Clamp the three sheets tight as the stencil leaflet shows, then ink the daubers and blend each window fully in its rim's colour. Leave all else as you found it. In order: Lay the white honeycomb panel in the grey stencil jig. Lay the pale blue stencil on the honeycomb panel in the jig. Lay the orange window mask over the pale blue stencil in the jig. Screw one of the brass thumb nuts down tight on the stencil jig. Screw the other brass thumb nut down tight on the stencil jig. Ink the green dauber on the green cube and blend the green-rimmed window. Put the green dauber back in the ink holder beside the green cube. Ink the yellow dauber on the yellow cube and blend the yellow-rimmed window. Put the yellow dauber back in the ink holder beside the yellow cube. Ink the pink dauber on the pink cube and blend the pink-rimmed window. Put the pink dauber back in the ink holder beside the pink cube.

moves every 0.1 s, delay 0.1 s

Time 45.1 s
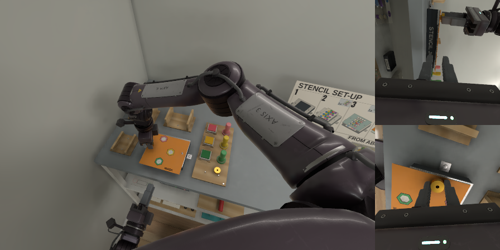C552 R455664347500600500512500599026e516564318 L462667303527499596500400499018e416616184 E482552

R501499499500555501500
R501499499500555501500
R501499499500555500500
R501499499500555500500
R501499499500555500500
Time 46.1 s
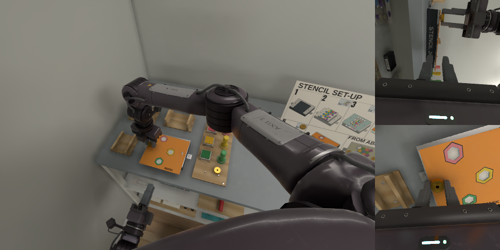C552 R455665347500600500580500440026e519576316 L462667303527499596500400499018e416616184 E482552

R501498499500555500500
R501498499500555500500
R501498499500555500500
R501498499500556500500
R501498499500555500500
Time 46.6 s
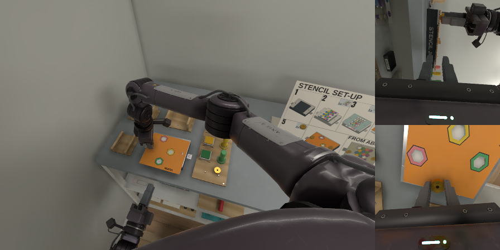C552 R455665347500600500488500401026e519580314 L462667303527499596500400499018e416616184 E482552

R501498499500555500500
R501498499500556500500
R501498499501555500510
R501498499501555500500
R501498499500552501500
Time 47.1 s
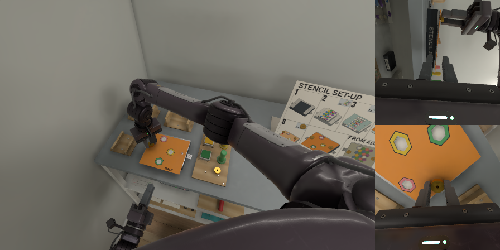C552 R455665347500600500408500460026e519584312 L462667303527499596500400499018e416616184 E482552

R501498499500532501500
R502500499500511500500
hold
hold
R502499498500500500500
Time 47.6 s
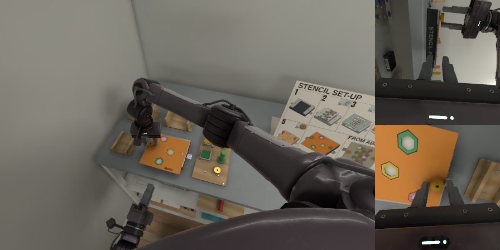C552 R455664347500600500400500499036e519585312 L462667303527499596500400499018e416616184 E482552

R502499498
hold
hold
R501499499500477500500e498492503
R501499499500453500500
R501499500500445500500
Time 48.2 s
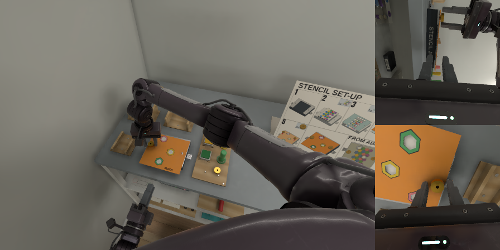C552 R455664347500600500403500475036e519583313 L462667303527499596500400499018e416616184 E482552

R501499499500445500500
R502499499500445500500
R502499499500445500500
R501499499500444500500
R501499499500445500500
